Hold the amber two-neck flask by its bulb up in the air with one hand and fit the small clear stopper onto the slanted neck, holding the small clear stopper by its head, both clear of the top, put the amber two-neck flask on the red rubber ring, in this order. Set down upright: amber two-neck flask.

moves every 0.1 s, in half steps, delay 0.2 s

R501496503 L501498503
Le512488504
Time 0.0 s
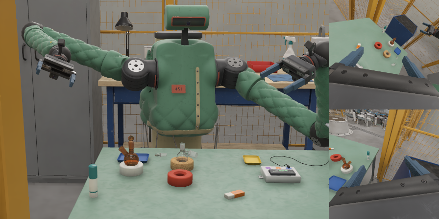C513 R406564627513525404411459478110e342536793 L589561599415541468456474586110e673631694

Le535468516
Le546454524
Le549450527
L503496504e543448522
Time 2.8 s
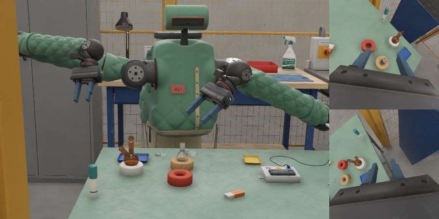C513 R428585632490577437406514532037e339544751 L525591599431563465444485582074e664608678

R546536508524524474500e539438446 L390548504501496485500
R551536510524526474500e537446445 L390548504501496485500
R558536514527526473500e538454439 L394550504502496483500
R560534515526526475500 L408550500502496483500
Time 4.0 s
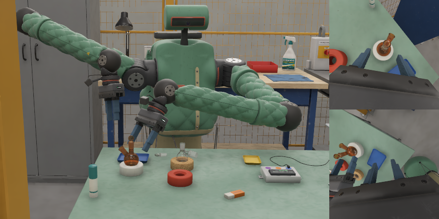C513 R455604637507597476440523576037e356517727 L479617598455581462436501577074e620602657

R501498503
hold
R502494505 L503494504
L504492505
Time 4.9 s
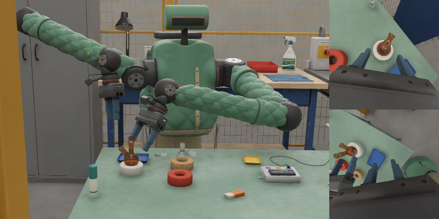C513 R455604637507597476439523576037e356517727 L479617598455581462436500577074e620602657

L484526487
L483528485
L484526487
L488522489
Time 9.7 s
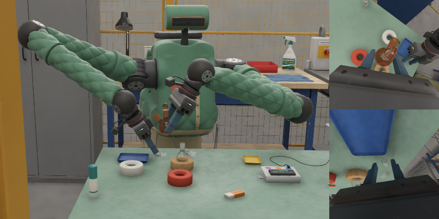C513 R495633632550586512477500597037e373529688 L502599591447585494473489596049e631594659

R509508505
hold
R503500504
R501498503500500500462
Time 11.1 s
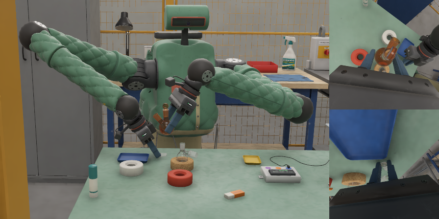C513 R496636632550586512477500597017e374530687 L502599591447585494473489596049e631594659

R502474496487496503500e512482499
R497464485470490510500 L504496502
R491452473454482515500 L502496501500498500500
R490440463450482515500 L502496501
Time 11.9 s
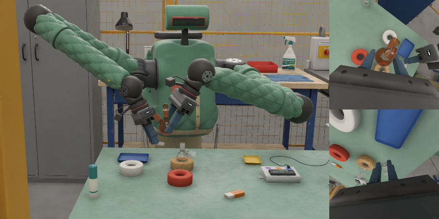C513 R494620623540590483461534586017e378512695 L502599591448585494472489595049e631594659

R480402425449482517500
R480402425448482514500 L504496502
R484404427448482514500 L503496499
R488416435452482516500
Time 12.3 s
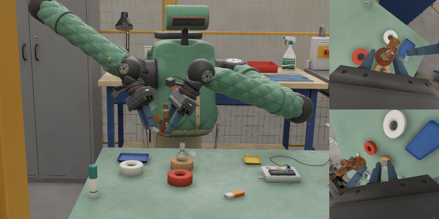C513 R489597605534581452443558558017e380500706 L502599591448585493471490595049e631594659

R494430445452482514500e495510493 L503496499
R501448458451482513500e467554476 L504498497498498499500
R504466471451484513500e454580467
R505484485467490508500e471564469 L500496500
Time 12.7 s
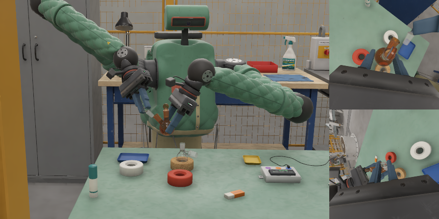C513 R486581591535563430430567525017e377502707 L503599590448585493471490595049e630594659

R508496497485494503500
R510498503495498502500 L505494503
hold
R503496504
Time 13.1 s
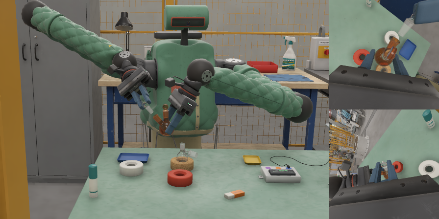C513 R487578588537550421425566507017e372510705 L502599589449585492470491595049e630594659

hold
L499498502
hold
hold
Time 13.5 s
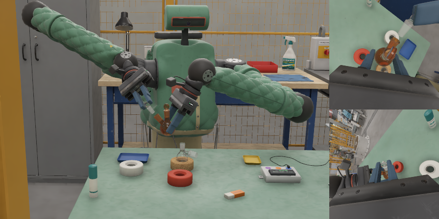C513 R488578588536549421425566506017e372510705 L503599589448585492470491595049e630594659

hold
hold
L501498503
hold
hold
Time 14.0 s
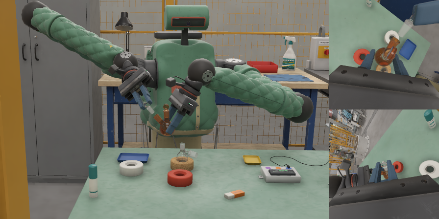C513 R488578588536550421425566506017e372510705 L503599589448585492470491595049e630594659

R502500501498500499500
R504504502498502495500
R504506502499502493500 L502496501
R506506501
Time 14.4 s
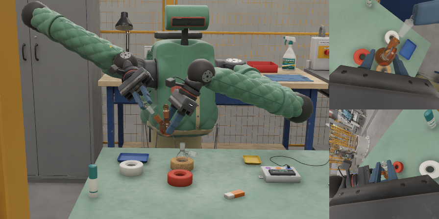C513 R488578588537549421425566506017e372511704 L503599589448585492470491595049e630594659

R508504502
R509502505
R509502505
R509504505
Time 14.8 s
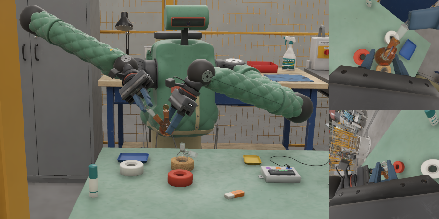C513 R488580587537548420427568507017e371514703 L502599589449585492470491595049e630594659

R509506505
R507504504
R508504502
R510504503
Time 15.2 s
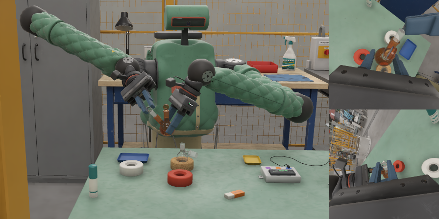C513 R490582588537548420427568507017e371515701 L503599589448585492470491595049e630594659

R509504505
R509504505
R507504504
R507504504
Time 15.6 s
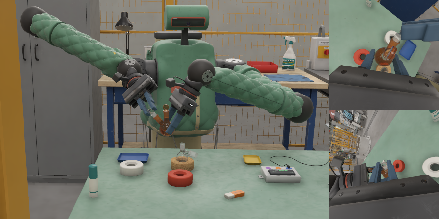C513 R492584588537548420427568507017e372516699 L503599589449585492470491595049e630594659

R509504505
R509504505
R509504505
L501494503
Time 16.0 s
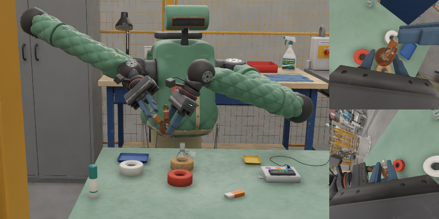C513 R493585588537547420427568507017e373517698 L503599589449585492470491595049e630594659

hold
hold
R503500504
R503500504500500500516 L501494503
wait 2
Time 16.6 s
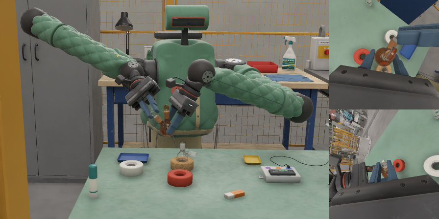C513 R493586588537547420427568507017e373517697 L503599589449586492470491595049e631594659

hold
R501494503
R496490507 L504500500
R493486514 L506504496
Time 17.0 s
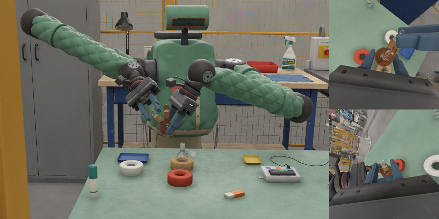C513 R493586588537547420427568507033e373517697 L503599589448585492470491595049e631594659

R488480523 L509506491
R485474530502500501500e488496519 L514510487
R480472535506502505500 L519528476495494504500
R478474534513506509500 L526548462492490507500
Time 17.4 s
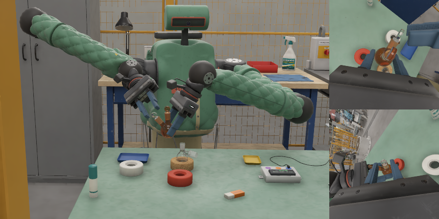C513 R491583591537547420427568507033e370516702 L504601587448585492470491595049e631595659

R482478531518508514500 L532558456489488508500
R484482528520508514500 L534560452489486508500
R485486524518508514500 L526554462490488506500
R485488521514508512500 L518546473491490504500
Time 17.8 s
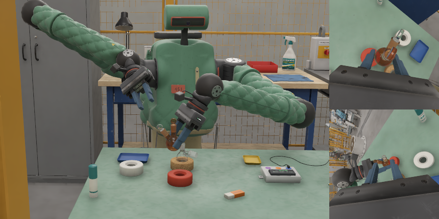C513 R486579598530558424423562516033e375502711 L510612578446582483463495593049e636604663

R487490516510506507500 L509532487494494504500
R495492511505502503500 L504516497
R496496507504500502500 L502506501
hold
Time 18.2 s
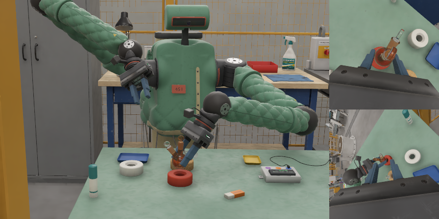C513 R483577602523566429420555525033e379494716 L513622573444579476458498591049e638609664

hold
hold
hold
hold
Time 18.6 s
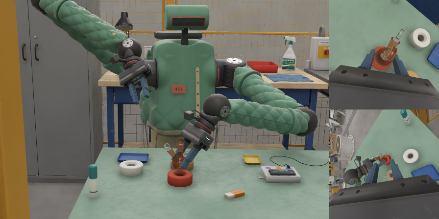C513 R483577602523567429420554526033e379494716 L513623573444579476458498591049e638609665

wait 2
R504496502
hold
R501496503 L503494504
hold
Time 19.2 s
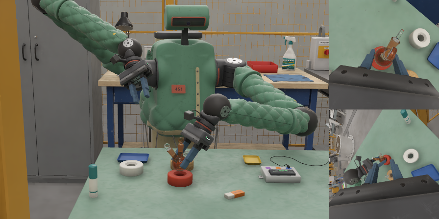C513 R483577602522567429420554526033e379494716 L513622573444579476458498591049e638609664

L501504503
L502518501
L502524501501502498500
L504516502501506498500
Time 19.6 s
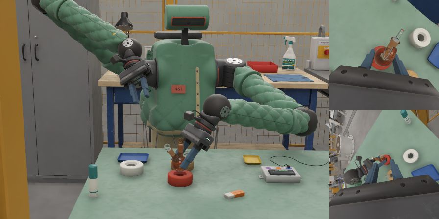C513 R483577602523567429420554526033e379494716 L513624573444579476458498591049e638610665

L501508503498506499500
L501504503497506501500
L500500504500512500500
L500500504500522500500
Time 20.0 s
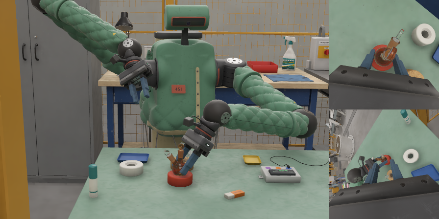C513 R483577602522567429420554526033e379494716 L513627573444580478461499592049e638611665

L500500504500522500500
hold
hold
hold
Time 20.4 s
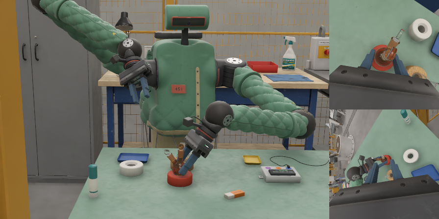C513 R483577602522567429420554526033e379494716 L513627573441579485473499596049e636612664

hold
L501498503500500500516
hold
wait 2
R503496504 L504494502
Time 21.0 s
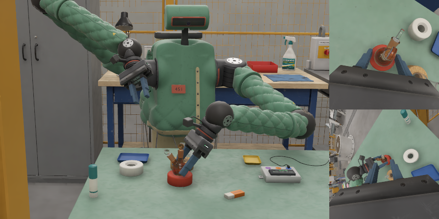C513 R483577602522567429420554526033e379494716 L513628573441580485474498596065e636612664

L509486505
L515476505
L529458508
L541440512
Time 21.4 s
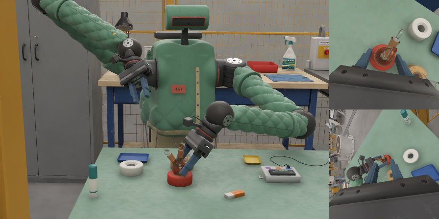C513 R483577602523567429420554526033e379494716 L514626573441580485474498596065e637611665

L551424515
L554420517
L549430514
L535450511
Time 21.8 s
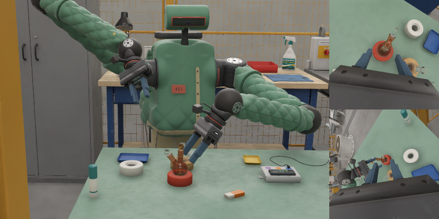C513 R483577602522567429420554526033e379494716 L523613575441579485473499596065e645604667

L517474506
hold
hold
hold
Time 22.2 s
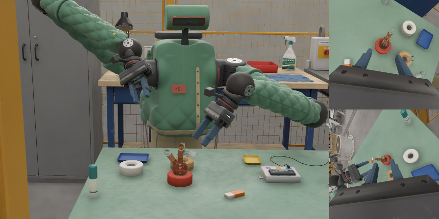C513 R483577602522567429420554526033e379494716 L529604577441580485474499596065e648601667

hold
hold
hold
hold
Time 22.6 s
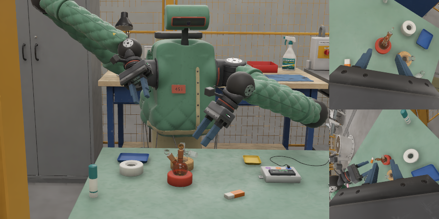C513 R483577602523567429420554526033e379494716 L529605577441580485474499596065e648601668

hold
hold
hold
hold
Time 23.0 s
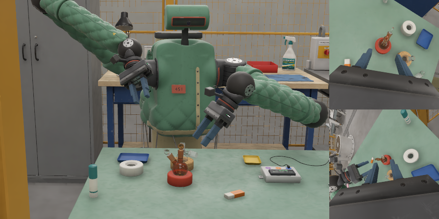C513 R483577602523567429420554526033e379494716 L529605577441580485474499596065e648601668

done
